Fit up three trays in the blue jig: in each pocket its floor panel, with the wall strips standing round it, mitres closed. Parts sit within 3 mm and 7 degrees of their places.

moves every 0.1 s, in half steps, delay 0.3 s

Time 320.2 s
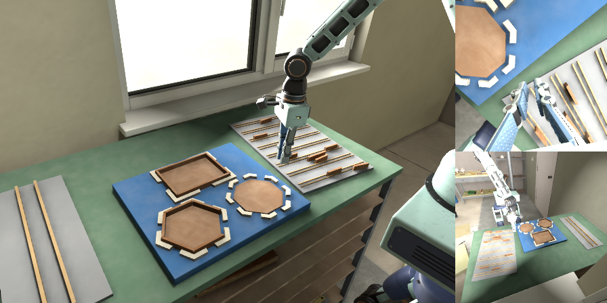C534 R545632446500600500478500598014e601496425

R568520554502478498500
R546514536500486500500
R524508520500492500500
R510502508
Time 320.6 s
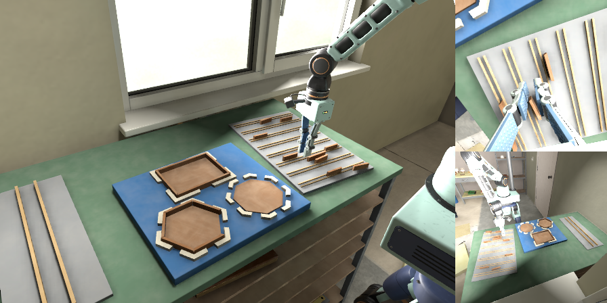C534 R568637465500600500454500589014e617501431

hold
hold
R498514500
R498528500
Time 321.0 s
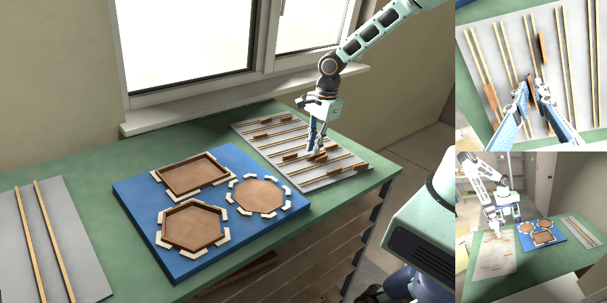C534 R574639470500600500448500585014e622504433

R498528500
R500520500502500500496
hold
R502502498500500500489
